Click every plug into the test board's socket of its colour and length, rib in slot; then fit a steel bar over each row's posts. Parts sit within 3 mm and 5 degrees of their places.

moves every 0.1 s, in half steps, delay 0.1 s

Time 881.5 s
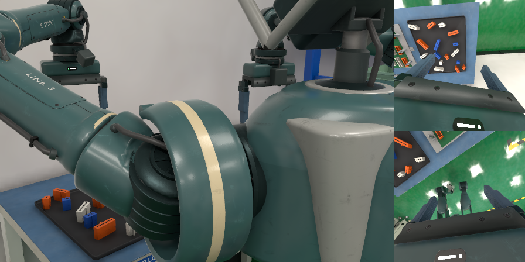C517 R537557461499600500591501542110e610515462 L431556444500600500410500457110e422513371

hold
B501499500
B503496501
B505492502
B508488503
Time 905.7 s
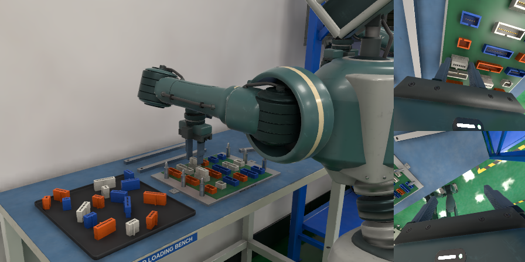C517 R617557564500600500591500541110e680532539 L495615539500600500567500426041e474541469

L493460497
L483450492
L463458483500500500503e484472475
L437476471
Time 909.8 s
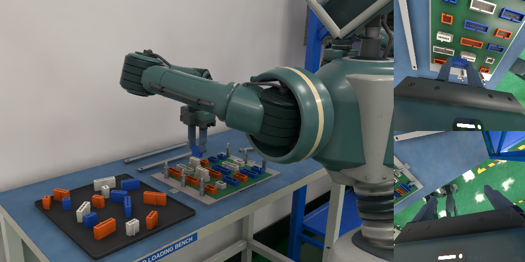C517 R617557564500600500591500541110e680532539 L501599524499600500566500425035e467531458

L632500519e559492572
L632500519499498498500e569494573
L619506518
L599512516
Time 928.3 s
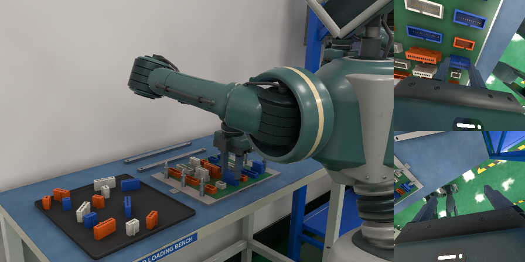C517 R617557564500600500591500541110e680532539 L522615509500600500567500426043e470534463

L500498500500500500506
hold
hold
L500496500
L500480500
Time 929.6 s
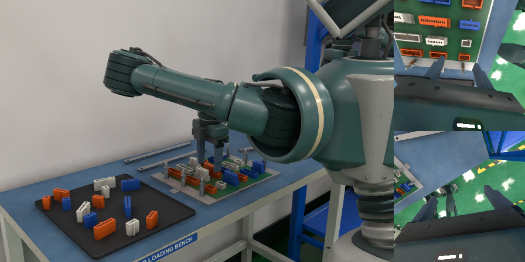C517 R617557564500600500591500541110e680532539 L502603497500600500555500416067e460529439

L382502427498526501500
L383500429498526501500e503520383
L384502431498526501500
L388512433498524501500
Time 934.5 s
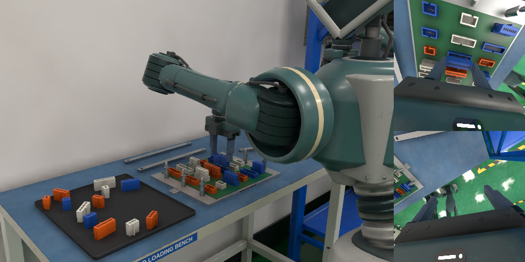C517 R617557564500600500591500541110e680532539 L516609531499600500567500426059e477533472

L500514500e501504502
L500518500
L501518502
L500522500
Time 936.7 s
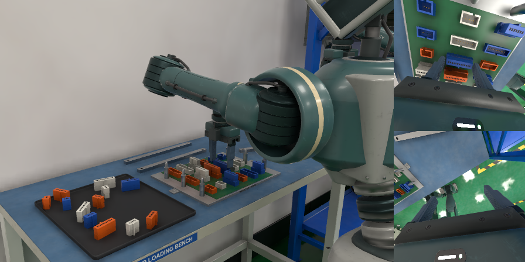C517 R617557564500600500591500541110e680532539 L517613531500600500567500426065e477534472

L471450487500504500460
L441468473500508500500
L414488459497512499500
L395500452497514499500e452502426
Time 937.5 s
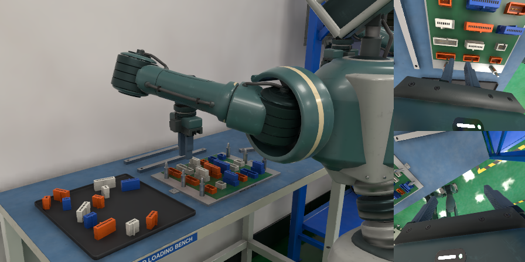C517 R617557564500600500591500541110e680532539 L485603517500600500555500417025e462530448

L383504448499516503500
L390514451498514501500
L402522455500512500500
L428522467500510500500
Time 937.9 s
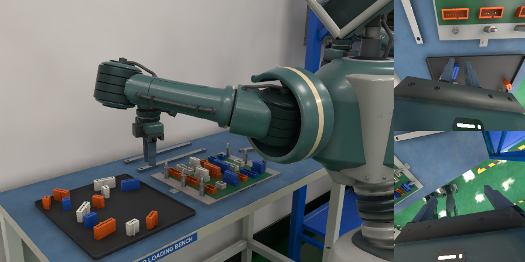C517 R617557564500600500591500541110e680532539 L460605505500600500545500411025e457534432

L457518480498506501500
L480510491
hold
hold
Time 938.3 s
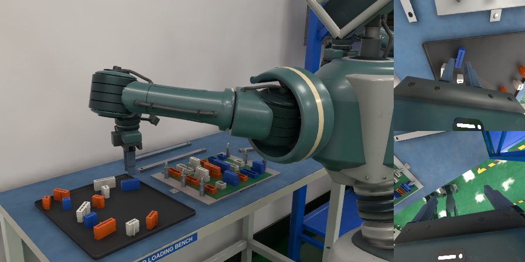C517 R617557564500600500591500541110e680532539 L449609500500600499540499409025e456536427

hold
L501512502500502500500
L501524502
L501530502500502500500
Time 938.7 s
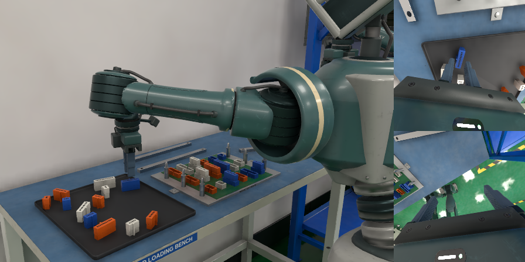C517 R617557564500600500591500541110e680532539 L449610500500600499540499408025e456537428

L501530502e501502509
L500526500e500502504
L500516500501500502475
L500508500
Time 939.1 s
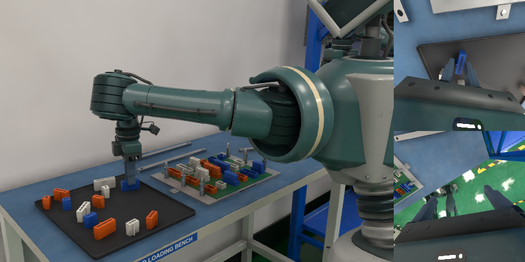C517 R617557564500600500591500541110e680532539 L449616500500600499539500408024e457538429

hold
hold
L500498500
L500480500
L503456501
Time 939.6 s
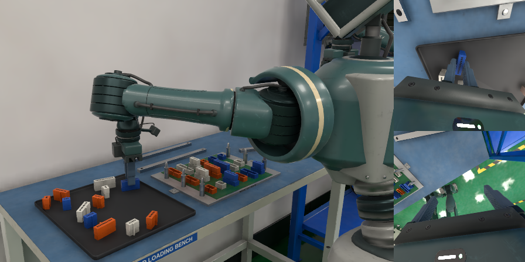C517 R617557564500600500591500541110e680532539 L449617500499600500539500408017e456538429

L512434504502492499500
L528424506499482498500
L562440516499462498500
L596466525500442500500e508472524
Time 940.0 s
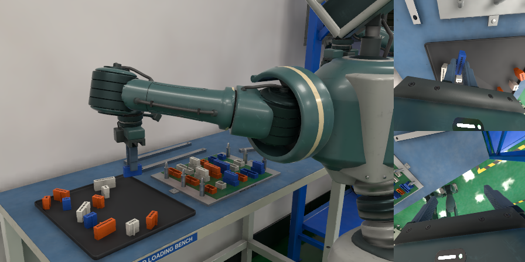C517 R617557564500600500591500541110e680532539 L452604501500600500545500411017e457534427

L618486531500428500500e511474545
L629496533499420498500e515478559
L634500534499418498500e520482570
L634502534500416500500e528480579
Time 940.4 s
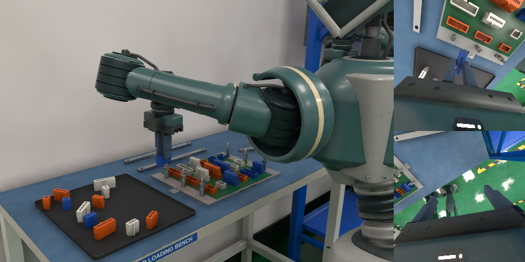C517 R617557564500600500591500541110e680532539 L476599507500600500583500445017e459529436

L634502534502416499500e537476583
L634500534502416499500
L633500535501416497500
L632500534501418497500
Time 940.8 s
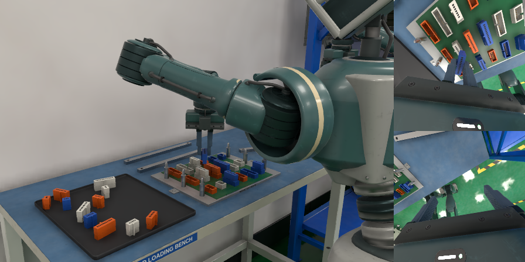C517 R617557564500600500591500541110e680532539 L506599515499600500600501505017e467524455

L623504532500422500500
L607510528500432500500
L573524518502454499500
L538534512502474499500e528508530
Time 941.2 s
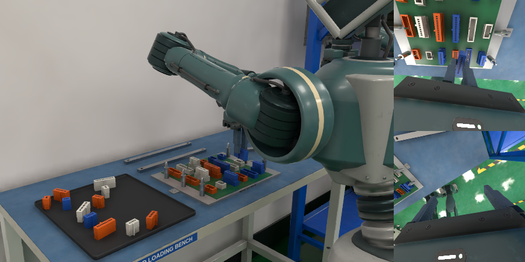C517 R617557564500600500591500541110e680532539 L533600522499600499581501558017e482521473

L512532504e511510514
L503526501e504510507
L500514500
hold
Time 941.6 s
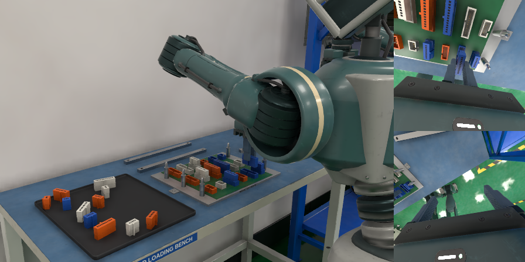C517 R617557564500600500591500541110e680532539 L538607523500600500574500567017e486523478

hold
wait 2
L500506500
L498512501
L498516501
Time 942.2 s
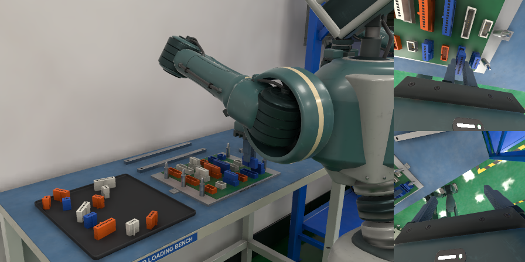C517 R617557564500600500591500541110e680532539 L538608524500600500574500567017e486524478

L500516500
L502516499
L500516500
L500518500500502500500
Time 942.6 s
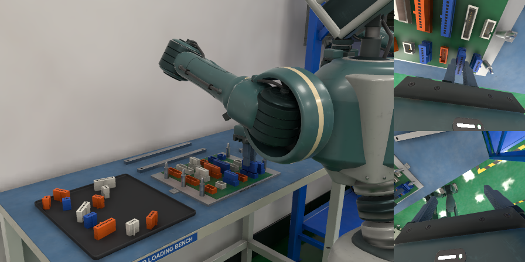C517 R617557564500600500591500541110e680532539 L538611524500600500574500567017e486526479

L500522500
L498524501500500500500
L498526501
hold
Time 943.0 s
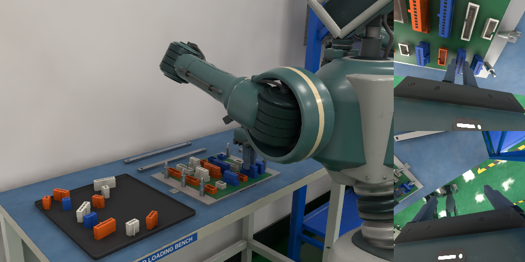C517 R617557564500600500591500541110e680532539 L538614524500600500575500567017e487527479

hold
L500508500
L500500500
L500496500
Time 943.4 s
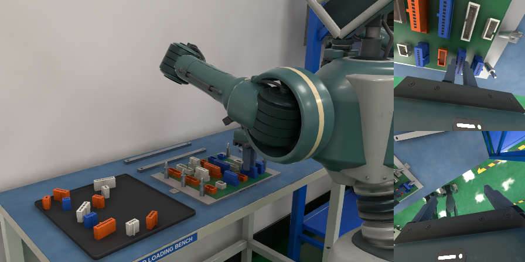C517 R617557564500600500591500541110e680532539 L538615524500600500575500567017e487528480

hold
hold
hold
L500496500500500500510
L500496500500500500506
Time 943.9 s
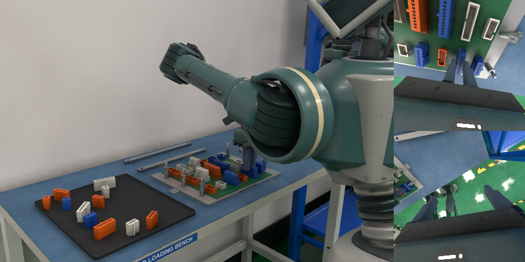C517 R617557564500600500591500541110e680532539 L538615524500600500575500567017e487528479

hold
hold
L499498498
L500484500
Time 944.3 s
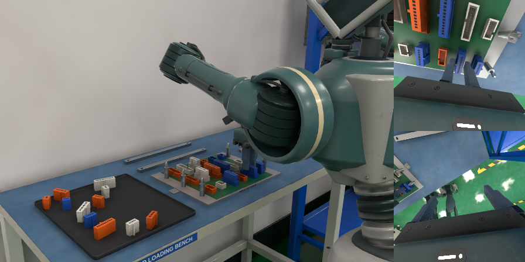C517 R617557564500600500591500541110e680532539 L538614524500600500575500567023e487527479

L499468498
L491456489500498500500
L479452478500496500520
L456468456500490500500
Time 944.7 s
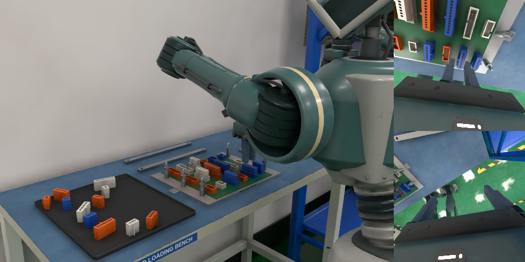C517 R617557564500600500591500541110e680532539 L536606522500600500574500567024e485524477

L437488436500486500500
L424498420500484500500
L416500411498482501500e436488401
L414500407498480501500e441492390
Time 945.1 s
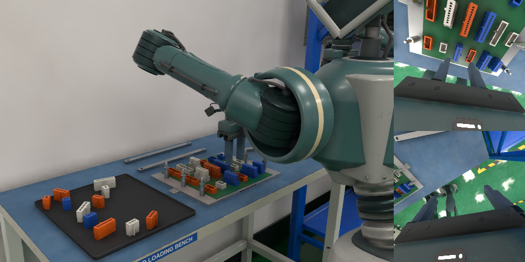C517 R617557564500600500591500541110e680532539 L522603507500600501566499575043e473520462

L414500407498480501500e447500380
L413502408498482501500
L413502408498482501500e457542355
L414500407500480500500e470564342
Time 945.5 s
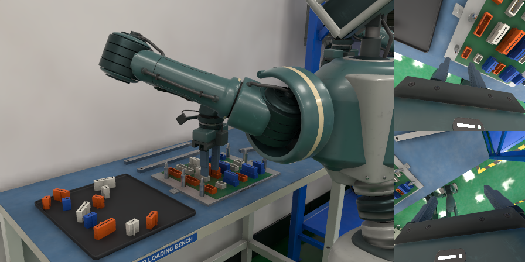C517 R617557564500600500591500541110e680532539 L504603487500600500555500584043e461520436

L413500406498480501500e489574338
L412502407498480501500e513576346
L413506408498482501500e531576353
L417514412498482501500
